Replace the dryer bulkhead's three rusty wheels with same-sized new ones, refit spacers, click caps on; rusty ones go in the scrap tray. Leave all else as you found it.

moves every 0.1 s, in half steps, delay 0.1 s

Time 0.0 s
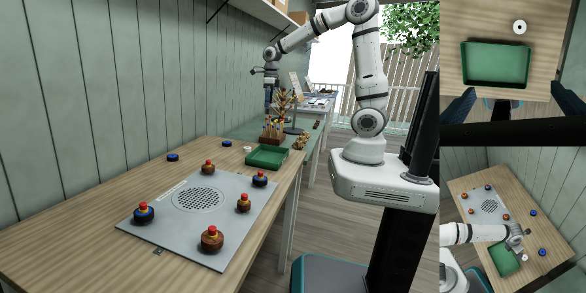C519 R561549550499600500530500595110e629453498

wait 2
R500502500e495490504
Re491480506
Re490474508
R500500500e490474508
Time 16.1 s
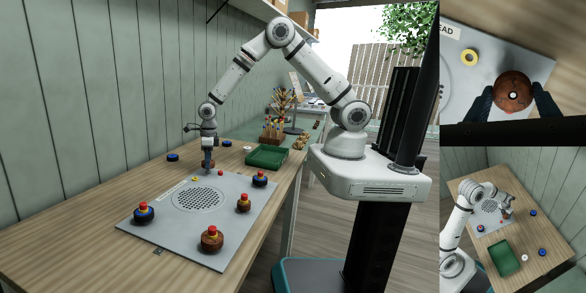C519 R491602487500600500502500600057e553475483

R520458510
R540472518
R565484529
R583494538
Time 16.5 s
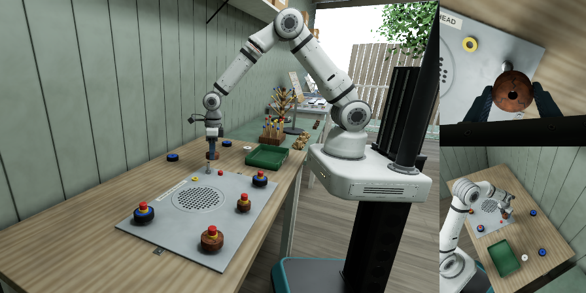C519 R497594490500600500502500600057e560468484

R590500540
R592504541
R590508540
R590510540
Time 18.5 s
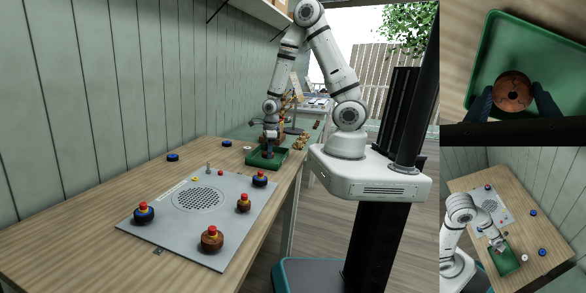C519 R560605520500600500502500600057e584456505

R502536504
R501532503
R499520502
R500508500500500500510
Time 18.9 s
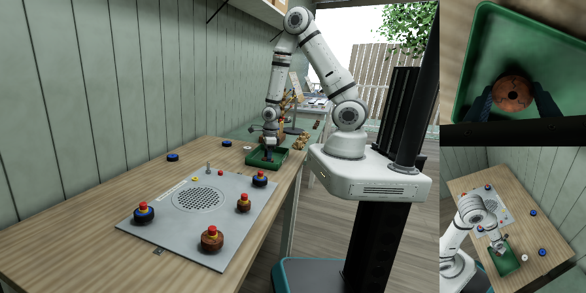C519 R560612520500600500503500600057e577461510

R500504500
hold
hold
hold
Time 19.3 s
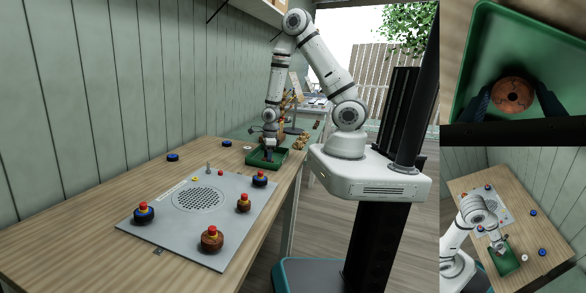C519 R560613520500600500503500600067e575462510

hold
hold
R500482500500500500503
R498464503
R488456519
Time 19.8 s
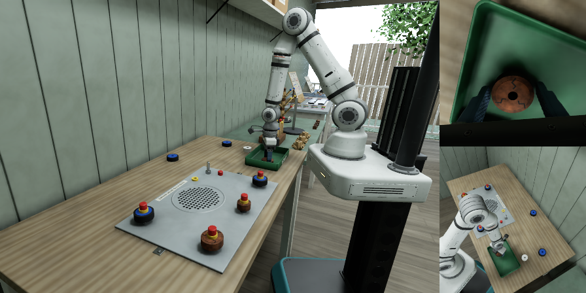C519 R560612520500600500503500600068e577461510

R473460540
R455468564
R444476581
R440486588
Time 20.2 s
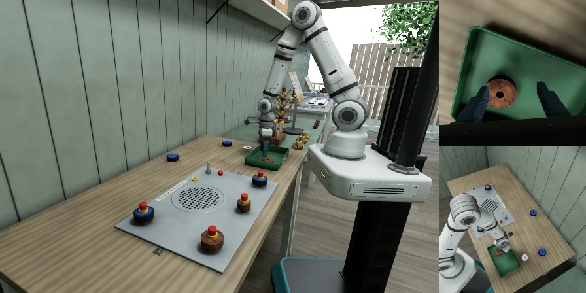C519 R554603528500600500503500600070e583457508

R437494588
R438500586
R438504586
R439506589
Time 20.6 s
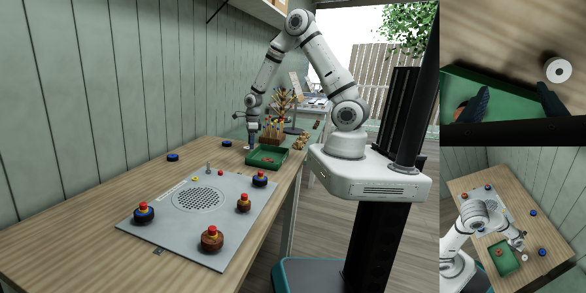C519 R541601547500600500502500600070e579463516

R439510589
R438512586
R438512586
R438510586
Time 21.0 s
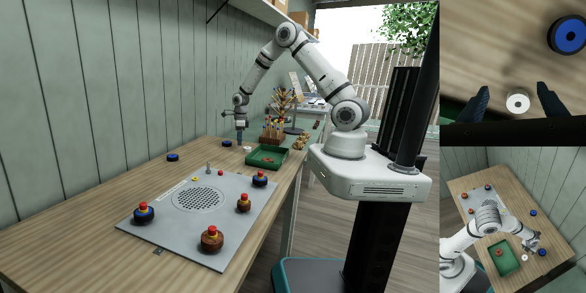C519 R527604566500600500502500600070e572473526

R441510586
R454510570
R466508550
R481502526
